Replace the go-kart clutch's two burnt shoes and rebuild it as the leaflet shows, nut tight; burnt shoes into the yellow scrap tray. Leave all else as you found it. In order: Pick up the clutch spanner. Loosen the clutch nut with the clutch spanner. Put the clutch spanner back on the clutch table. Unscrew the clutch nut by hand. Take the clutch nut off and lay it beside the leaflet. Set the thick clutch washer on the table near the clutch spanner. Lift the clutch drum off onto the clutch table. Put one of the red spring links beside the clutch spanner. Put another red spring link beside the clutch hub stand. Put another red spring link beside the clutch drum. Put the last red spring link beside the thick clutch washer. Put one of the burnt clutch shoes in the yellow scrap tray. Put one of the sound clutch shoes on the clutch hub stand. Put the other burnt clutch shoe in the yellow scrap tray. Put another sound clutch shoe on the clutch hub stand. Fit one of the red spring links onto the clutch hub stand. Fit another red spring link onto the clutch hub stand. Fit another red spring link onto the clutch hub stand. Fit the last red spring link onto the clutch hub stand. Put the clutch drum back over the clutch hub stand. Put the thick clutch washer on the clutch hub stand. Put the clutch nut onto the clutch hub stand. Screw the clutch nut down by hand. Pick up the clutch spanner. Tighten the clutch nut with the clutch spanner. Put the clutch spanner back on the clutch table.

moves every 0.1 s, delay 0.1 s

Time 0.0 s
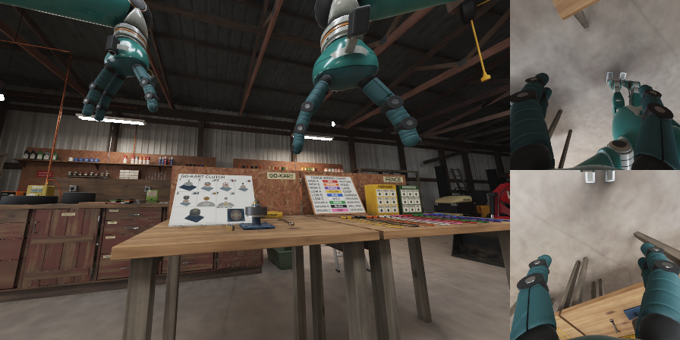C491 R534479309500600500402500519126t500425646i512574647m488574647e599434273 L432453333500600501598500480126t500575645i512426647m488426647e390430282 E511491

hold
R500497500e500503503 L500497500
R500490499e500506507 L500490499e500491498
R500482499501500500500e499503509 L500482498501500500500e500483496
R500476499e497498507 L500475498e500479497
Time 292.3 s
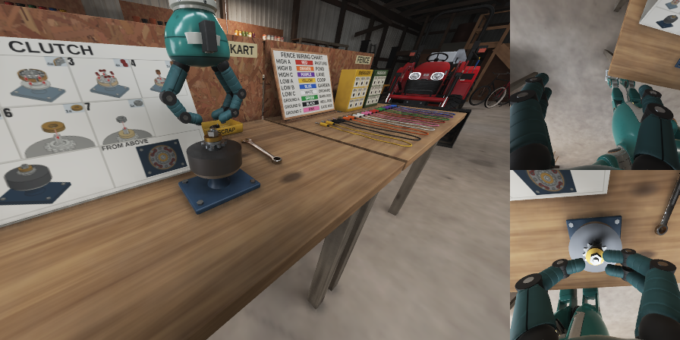C530 R480518326500600500581500559025t500478630i512519630m488521631e554457338 L379445223500600501570499571126t500575645i512426647m488426647e404422161 E454530

hold
hold
R502501507t500499500i500502501m500501500
R504503517500502500500
R509509528500503500500i500501500
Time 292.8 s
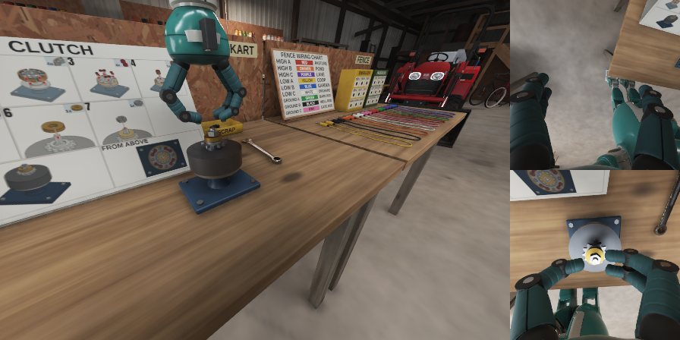C530 R481519328500600500581500559027t500477630i512521631m488522631e555457338 L379445223500600501570499571126t500575645i512426647m488426647e405422161 E454530

R514515537500503500500
R517518542500503500500
R519520544501503500500
R520521544501503500500
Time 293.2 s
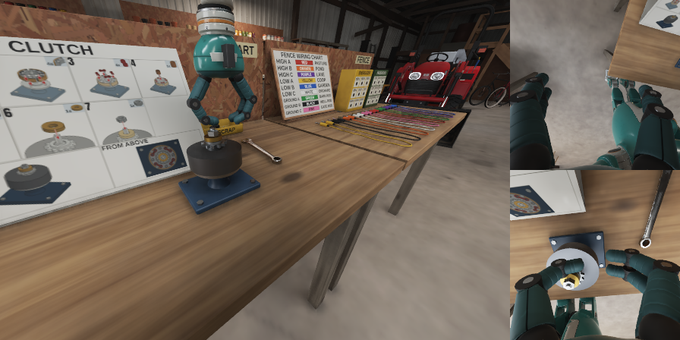C530 R487525344500600500584500554028t500477630i512522630m488522631e562461338 L379445223500600501570499571126t500575645i512426647m488426647e404422161 E454530

R521521544500503500500e510505499
R521522543500503500500
R521523542501503500500
R519526539501503500500
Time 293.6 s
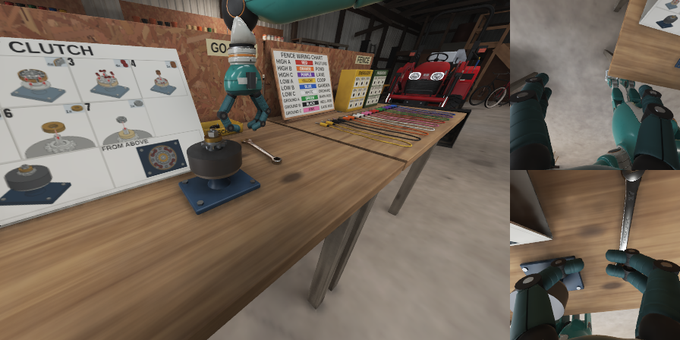C530 R496535364500600500586500550028t500477630i512522630m488522631e565464338 L379446223500600501570499571126t500575645i512426647m488426647e405422161 E454530

R517527536
R513525527501502500500
R508520517
R503511508
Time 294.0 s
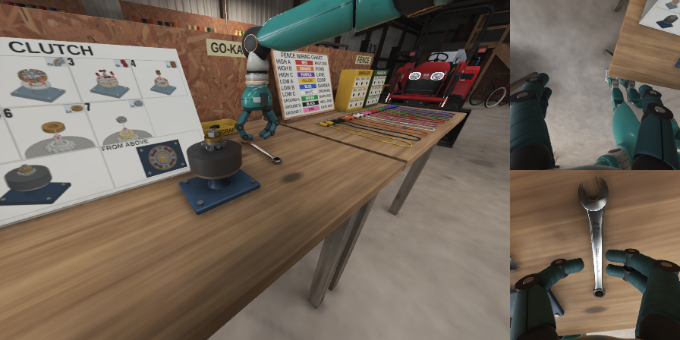C530 R502546377500600500588500548028t500477630i512522630m488522631e563470338 L379446223500600501570499571126t500575645i512426647m488426647e405422161 E454530

hold
R500500500
hold
R500501499
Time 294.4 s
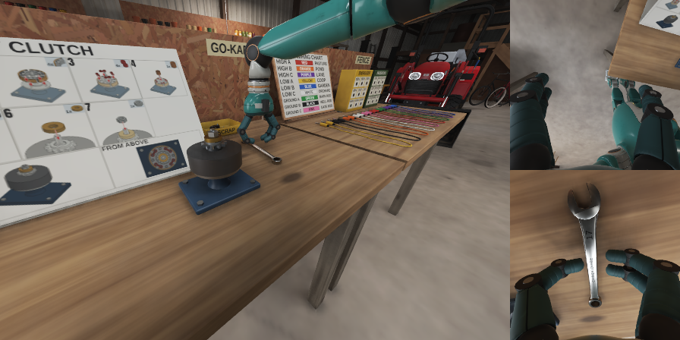C530 R503548379500600501588500547028t500477630i512522630m488522631e563471338 L379446223500600501570499571126t500575645i512426647m488426647e405422161 E454530

R497506498
R496511497499499500500
R497513498
R499511499
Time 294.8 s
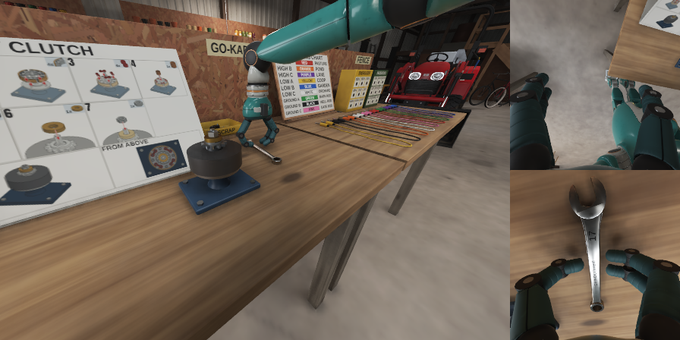C530 R502552378500600500588500548028t500477630i512522630m488522631e562473338 L379446223500600501570499571126t500575645i512426647m488426647e405422161 E454530

R500507500
hold
hold
hold
hold
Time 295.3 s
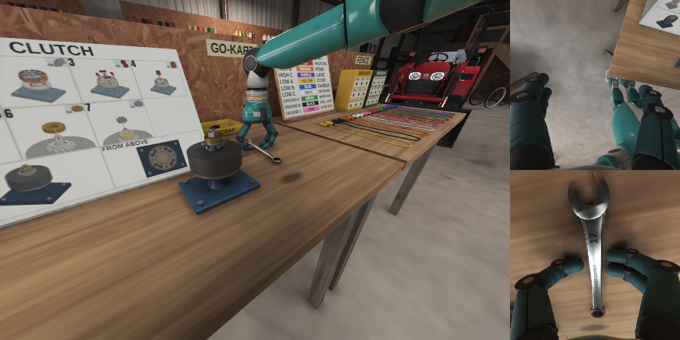C530 R502553378500600500588500548028t500477629i512522630m488522630e561474338 L379446223500600501570499571126t500575645i512426647m488426647e405422161 E454530

R500503500
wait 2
Rt500505500i500496500m500495500
hold
Ri500496500
R501502500t500503501i500496501m500496501
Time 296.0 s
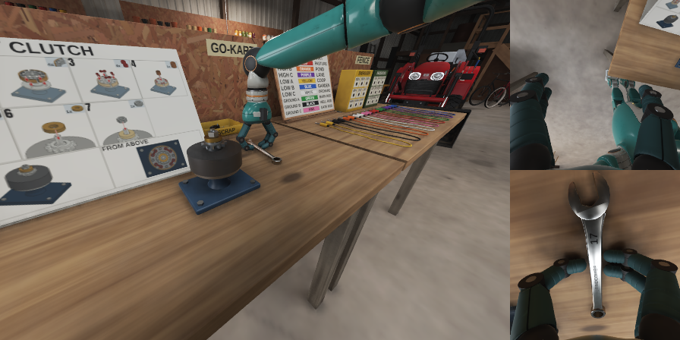C530 R502553378500600500588500548020t500481629i512518630m488518630e561474338 L379446223500600501570499571126t500575645i512426647m488426647e405422161 E454530

Ri500496501m500496501
Rt500502500i500496500m500495500
Rt500503500i500495500m500495500
Rt500501499i500498499m500499499
Rt500506496i500495497m500495497
Rt500510493i500492495m500492495
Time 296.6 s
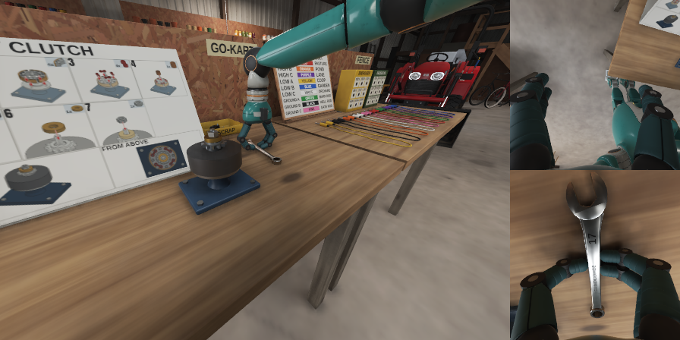C530 R502553378500600500588500548014t500483629i512514630m488514630e562474338 L379446223500600501570499571126t500575645i512426647m488426647e405422161 E454530

Rt500511493i500491495m500491495
Rt500510495i500491496m500491496
Rt500508497i500492497m500492497
Rt500506498i500494498m500494498
Rt500504500i500496499m500496499
Rt500501501i500498500m500498500
R500500500
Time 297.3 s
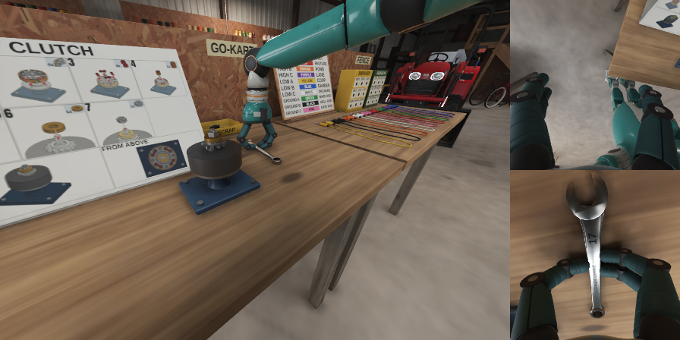C530 R502553378500600500588500548012t500484628i512514630m488514630e562474338 L379446223500600501570499571126t500575645i512426647m488426647e405422161 E454530

R500500500
R500500500
R500499500
R500498500
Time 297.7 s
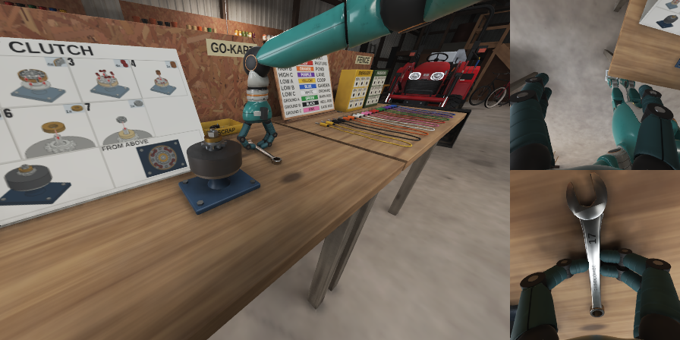C530 R502553378500600500588500548013t500484629i512514630m488513631e562474338 L379446223500600501570499571126t500575645i512426647m488426647e405422161 E454530

R500496500t500503500i500497499m500497499
R500494500t500503499
R500492500t500504498i500497499m500497499
R500491500i500496499
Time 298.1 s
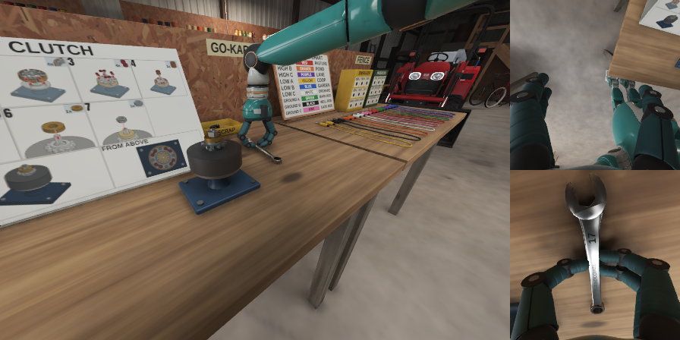C530 R502550378500600500588500548012t500484630i512513630m488513631e562472338 L379446223500600501570499571126t500575645i512426647m488426647e405422161 E454530

R500492500t500505497m500496498
Rt500506497i500496498m500495498e500495501
hold
Rt500507496i500495497m500494497
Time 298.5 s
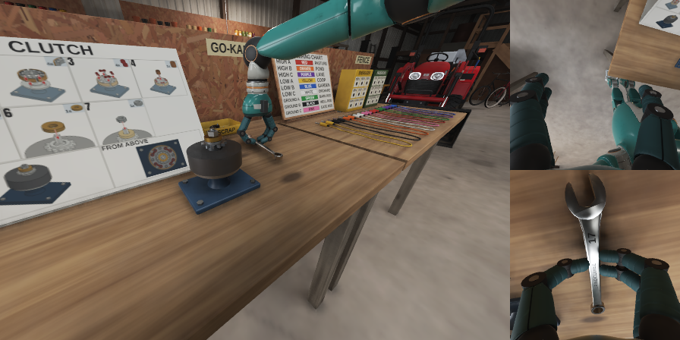C530 R502548378500600500588500548011t500484630i512513631m488513631e562470338 L379445223500600501570499571126t500575645i512426647m488426647e404422161 E454530

R500499500
R500497499500496500500
R500492498500490500500t500508495i500493496m500493496
R500484496500482500500t500509495
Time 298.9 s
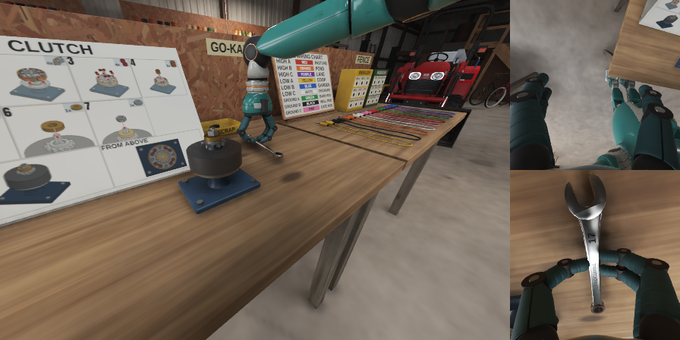C530 R502546378500600500584500554011t500484630i512513631m488513631e563469338 L379445223500600501570499571126t500575645i512426647m488426647e404422161 E454530

R499476492500475499500m500492496
R497472490499472499500i500492496
R496473488499471500500t500510494m500491495
R495475486499470500500
